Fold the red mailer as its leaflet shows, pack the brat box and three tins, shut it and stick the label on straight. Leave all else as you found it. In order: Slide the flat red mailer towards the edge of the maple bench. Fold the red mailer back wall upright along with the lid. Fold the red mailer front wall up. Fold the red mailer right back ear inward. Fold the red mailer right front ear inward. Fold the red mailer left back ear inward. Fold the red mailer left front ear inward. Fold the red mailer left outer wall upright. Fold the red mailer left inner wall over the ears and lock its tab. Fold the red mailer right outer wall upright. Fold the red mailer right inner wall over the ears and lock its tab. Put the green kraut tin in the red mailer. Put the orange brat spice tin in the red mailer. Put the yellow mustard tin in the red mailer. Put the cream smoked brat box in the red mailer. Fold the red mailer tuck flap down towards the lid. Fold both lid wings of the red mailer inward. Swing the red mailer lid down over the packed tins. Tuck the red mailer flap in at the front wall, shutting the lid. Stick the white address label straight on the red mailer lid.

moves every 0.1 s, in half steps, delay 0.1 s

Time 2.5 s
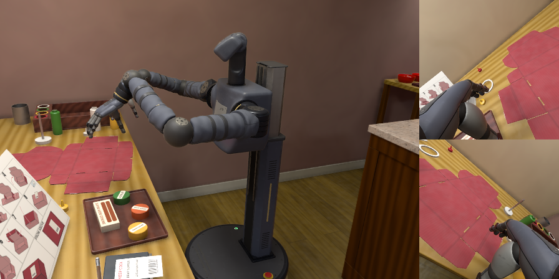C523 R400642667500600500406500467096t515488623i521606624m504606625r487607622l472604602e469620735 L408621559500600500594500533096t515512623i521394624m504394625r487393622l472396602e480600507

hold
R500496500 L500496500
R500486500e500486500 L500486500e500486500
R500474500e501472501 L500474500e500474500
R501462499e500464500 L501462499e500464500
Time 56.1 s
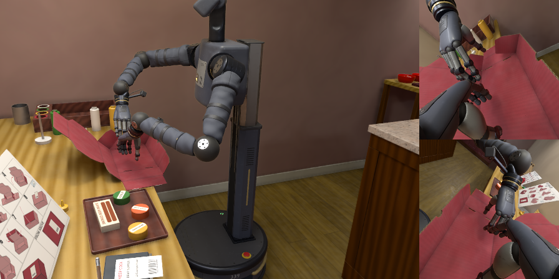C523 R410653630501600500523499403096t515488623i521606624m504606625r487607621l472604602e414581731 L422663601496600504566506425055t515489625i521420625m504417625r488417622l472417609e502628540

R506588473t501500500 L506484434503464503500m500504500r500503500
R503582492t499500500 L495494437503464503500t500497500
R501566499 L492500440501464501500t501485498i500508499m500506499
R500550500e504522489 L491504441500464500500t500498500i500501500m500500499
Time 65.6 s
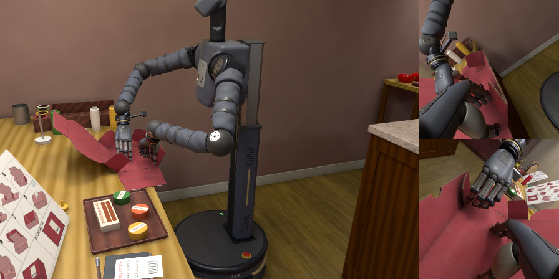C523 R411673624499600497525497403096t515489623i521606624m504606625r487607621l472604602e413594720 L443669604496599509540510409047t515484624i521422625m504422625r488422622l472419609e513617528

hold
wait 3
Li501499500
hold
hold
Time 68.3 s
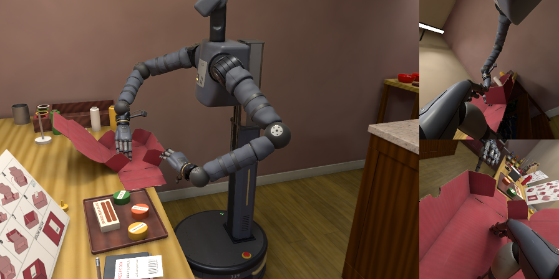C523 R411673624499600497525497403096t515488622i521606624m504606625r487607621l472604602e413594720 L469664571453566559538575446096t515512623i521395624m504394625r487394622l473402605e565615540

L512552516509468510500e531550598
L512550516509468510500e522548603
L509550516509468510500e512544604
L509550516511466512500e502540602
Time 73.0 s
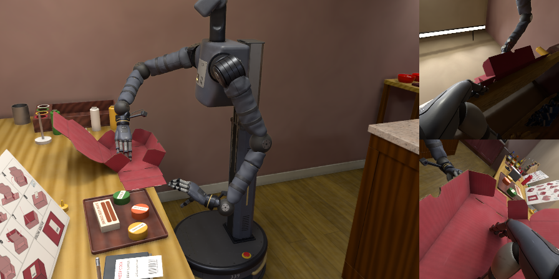C523 R411673624499600497525497403096t515489622i521606624m504607625r487607621l472604602e413594720 L472701583412541525539591488096t515512623i521395625m504394625r487393622l472396602e559643594

Rm499493502 L422494508
L412484506t500496501i500503501m500505500r500504500l500503502e465514496
L441458496503506497500t500492502m500502500r500505500
L482436486507514493500t500483504i500507502m500503501
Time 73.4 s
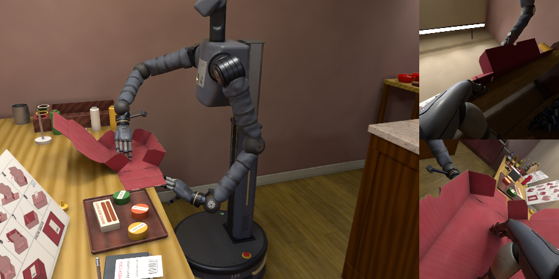C523 R411673624500600497525497403096t516489622i521606624m504607625r487607621l472604602e413594720 L456698584412541526539591488096t515510624i521397625m504396625r487396622l472397603e552645594

Rt500503501 L502430485513524491500t500499500i500501500m500502500
L502436485518530490500t500502499i500500499m500503499r500502500l500502501
L498440486520530490500i500498498m500502499e519482430
Rm499493502 L496440493525526492500
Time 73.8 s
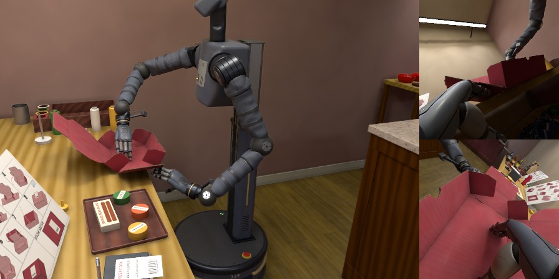C523 R411673624500600497525497403096t515489622i521606624m504606625r487607621l472604602e413594720 L456683582422543545544589490087t515504625i521404627m504401625r488400622l472400605e559642585

L496438504530518495500e505494485
L492436518534512499500t500505499i501488497m500494500r500496500l500497498e503502513
Rm499494502 L485438532524514497500i501485496
L481444538512520492500i501485495
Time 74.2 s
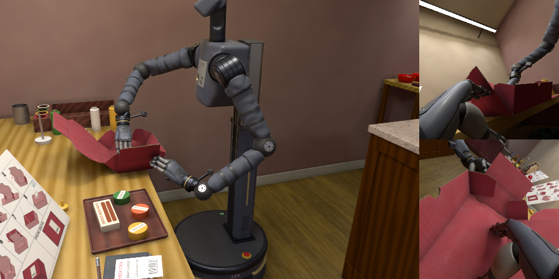C523 R411673624500600497525497403096t515489622i521606624m504606625r487607621l472604602e413594720 L455669585430533564546589504092t515508624i520403627m504398625r487398622l472399604e561640579

L481458538501522492500i501491497
L482474531495520494500t500496501i501501500m500505500r500503500l500501501
L491494511497508497500i500504501r500504500
L502510487503494503500t500497501i500502501m500501500r500501500
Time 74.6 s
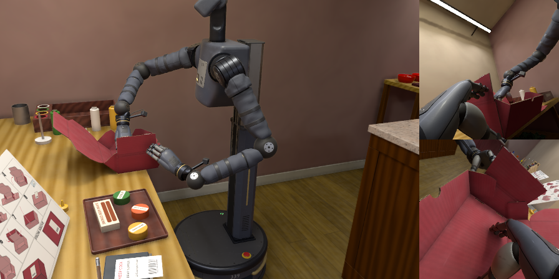C523 R411673624500600497525497403096t515489622i521606624m504606625r487607621l472604602e413594720 L453661592442536573551586497096t515508624i521395624m504399625r488398622l472398603e561639574

Rm499494503 L512526471507480507500t500501500i500503501
L514538461507476507500i500504501
L511550464494480505500e496506520
Rt500503500 L506560471476488503500t500502499i501500500m500497500r500497500l500498499
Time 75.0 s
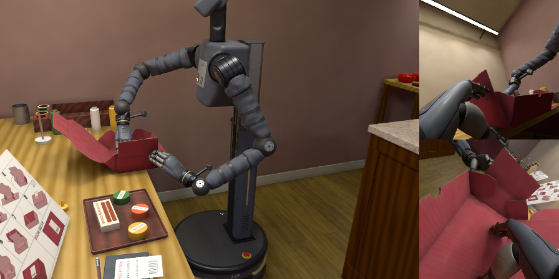C523 R411673624499600497525497403096t515489622i521606624m504606625r487607621l472604602e413594720 L455665587433531567547588506094t515507624i521398625m504399625r488398622l472399604e561640580

L504562475469494501500i501498500
L501562480470494500500
L498558489476494500500t500501500
R500522506t500511504i500492501m500493501r500496500l500497502 L496552496483496499500i500515506
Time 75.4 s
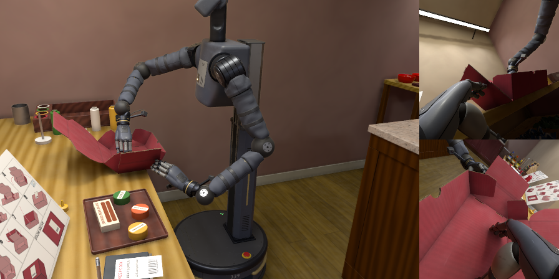C523 R411673624499600497525497403096t515490622i521606624m503606626r487607621l472604602e413594720 L457678580426540554543590492096t515509624i521382619m504396625r487395622l472397603e559641580

R498504507t500520503i500484501m501488500r500488500l500491505 L494538502489500496500i501522509
R499480508506500498500t501518502i500486501m502489500r500488500 Li501526510
R493446514497498497500t501511500i500488500m501489500r500488500l501491504 Li501523507
R484412522489494496500t500507499i500488500m500489499r500488500l501491503 L499500501497500497500i500501500
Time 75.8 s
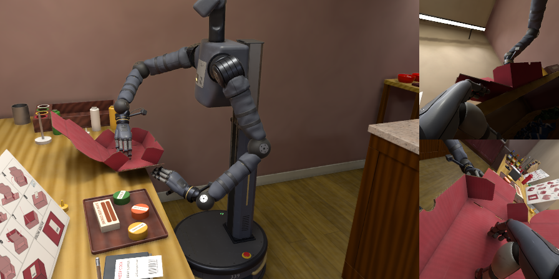C523 R411670625500600498525498403069t515507625i521590626m504593626r487594622l472596607e413593721 L456684580425542551543590488095t515510624i521403627m504396625r487395622l472397603e556643581

R481402527485492495500t500509500i500489500m500488500r500488500l500490502 Li500492498
R475410530485492492500t500510500i500488500m500488500r500488500l500488501 Li500491498
R461432534492484485500t500510500i500488500m500488500r500488500l500489500e506484524 Li500495499
R452456537503476482500t500509500i500488500m500488500r500488500l500489500
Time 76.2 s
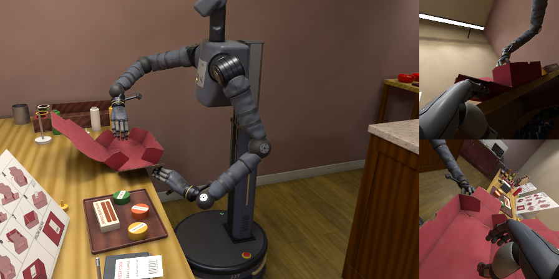C523 R406651631505599488530487406044t515517625i521574626m504578626r487579622l473581610e415588731 L456684580426543551543589487096t515510624i521397625m504396625r487395622l472397603e556643581

R451476532507474481500t500509500i500494500m500489500r500489500l500489500
R453490528511474479500t500505500i500496500m500494500r500495500l500495500
R454498527514472482500t500504500m500496500r500496500l500495500 L500500500
R454498527514472482500t501507498i500495499m500497499
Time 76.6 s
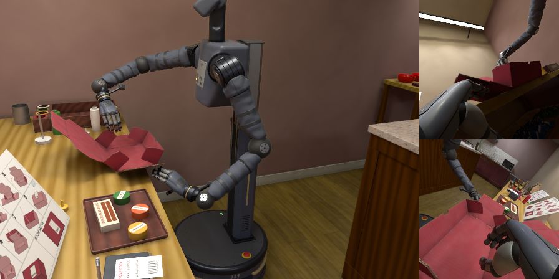C523 R396646638522598496546486412024t515526625i521565626m504566626r487567622l472570610e413587726 L456684580426544551543589487096t515510624i521397625m504396625r487395622l472397603e557643581

R456500528514474482500t502522493i500489496m500493497
R457498527515474484500t500501500i500501500m500501500
R466498522512480487500t499494502m500503501
R478500514508486491500
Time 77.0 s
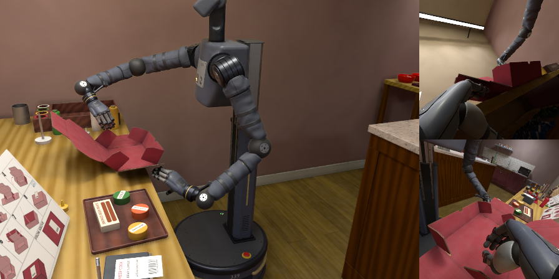C523 R387645645533594510561487422010t515536622i521561624m504563624r487565622l472567610e410587710 L456684580426544551543589487096t515510624i521397625m504396625r487395622l472397603e557643581

R490502509504492496500
hold
hold
hold
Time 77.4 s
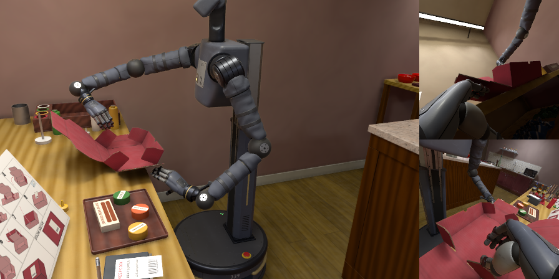C523 R385645646536592514564487424020t515530624i521564625m504565625r487565622l472567610e409587702 L456684580426544551543589487096t515510624i521397625m504396625r487395622l472397603e557643581

R500500500
hold
R501500501 L501500501
R503500500
R503500500
hold
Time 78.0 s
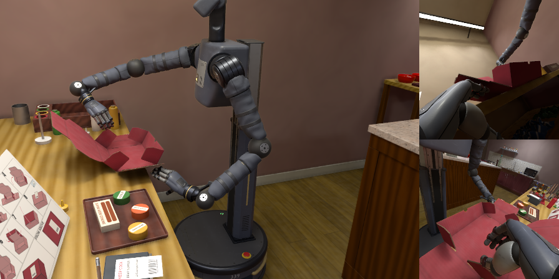C523 R385645646535592514564487424020t515530624i521564625m504565625r487565622l472567610e409587703 L456684580426544551543589487096t515510624i521397625m504396625r487395622l472397603e557643581

R500500500
hold
R499506501
R493518504500498500500
R488530508500496500500
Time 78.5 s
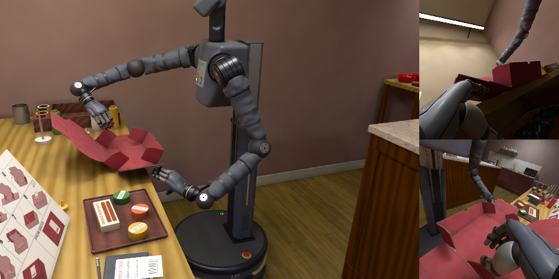C523 R385645647535593514564487424020t515530624i521564625m504565625r487565622l472567610e409588703 L456684580426543551543589487096t515510624i521397625m504396625r487395622l472397603e557643581

R487536509
R487536506500496500500
R487534506t500499500
R491522505
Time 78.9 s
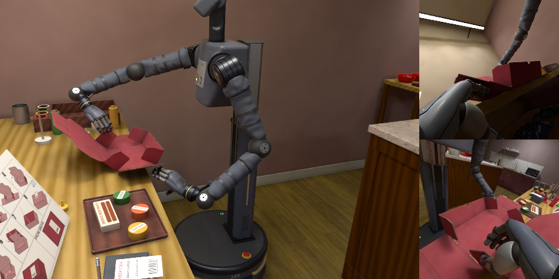C523 R383653648535592515566487426020t515530624i521564625m504565625r487565622l472567610e410591695 L456684580426544551543589487096t515510624i521397625m504396625r487395622l472397603e557643581

R497508503501498501500
hold
hold
Rt500504500i500495500m500495500r500495500l500494500
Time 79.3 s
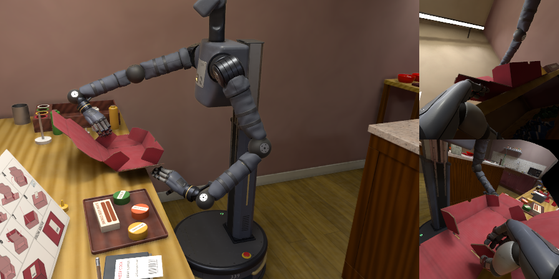C523 R381656649535592516567487427020t515529624i521564625m504565625r487565622l472567610e411592691 L456684580426544551543589487096t515510624i521397625m504396625r487395622l472397603e557643581

hold
Rt500504500i500494500m500495500r500495500l500494500
R500500500t500504500i500494500m500495500r500495500l500494500
Ri500494500m500495500r500495500l500494500
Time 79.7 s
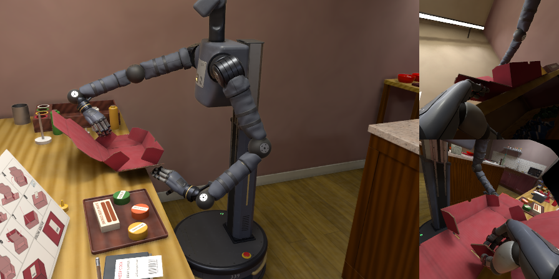C523 R381655649535593516567488427012t515533624i521559626m504560625r487560622l472561610e411592691 L456684580426543551543589487096t515510624i521397625m504396625r487395622l472397603e557643581

Rt500504500i500494500m500495500r500494500l500494500
Rt500504500i500495500m500495500r500494500
Rt500504500m500495500
Rt500504498i500496498m500500499r500495500l501496499
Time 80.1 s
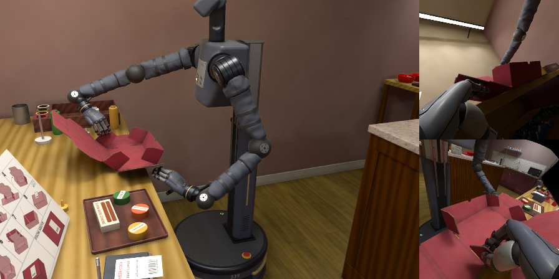C523 R381655649534593516567488427002t515536624i521553626m504554625r487553622l472554610e411592691 L456684580426543551543589487096t515510624i521397625m504396625r487395622l472397603e557643581

Rt501508497i499494497m500500499
Rt501512495i499492496m500499498
R500500500i499493497m500499499l500499500
Ri500492497m500499499r501497499l500499500
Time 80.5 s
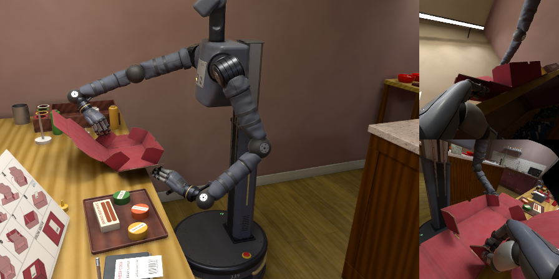C523 R381656649535593516567488427000t515538624i521552625m504552624r487549622l473550609e411592691 L456684580426544551543589487096t515510624i521397625m504396625r487395622l472397603e557643581

hold
Rt501511497
Rm500499500
hold
R501502501498500504500t500509497i499493498
R510502505495502512500t500507498i499494498e491488575
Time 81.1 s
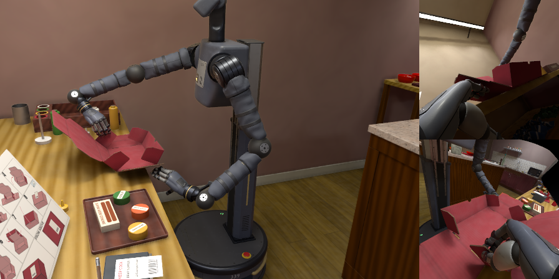C523 R381656649535593516567487427000t516538624i522552626m504552624r488548622l473549609e411592691 L456684580426544551543589487096t515510624i521397625m504396625r487395622l472397603e557643581

R518504508493504519500t500505498i499495498m500501500
R526508512490504525500r500498499
R529510512487506530500t500505499m500501501
R535514509485510532500t499504499i499496499
